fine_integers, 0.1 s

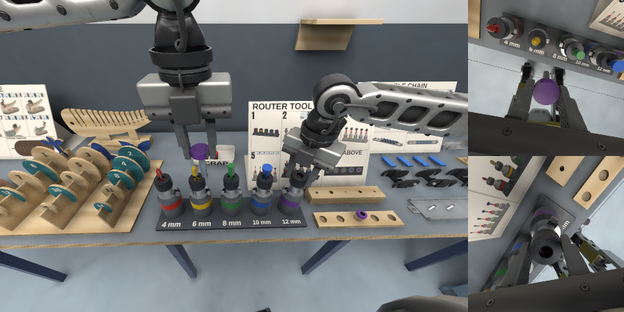R 348 -238 155, 0 0 -100, -79 -61 0, 41. L 345 -4 287, 0 0 -100, -14 -99 0, 33. Base. Camera 122 -18 463, 73 -16 -66, -21 -98 0
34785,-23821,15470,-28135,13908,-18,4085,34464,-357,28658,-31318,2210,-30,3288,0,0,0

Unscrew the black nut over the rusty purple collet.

34801,-23824,15446,-30662,6688,-6,3091,34459,-368,28715,-31317,2210,-36,2290,-3,-5,-4
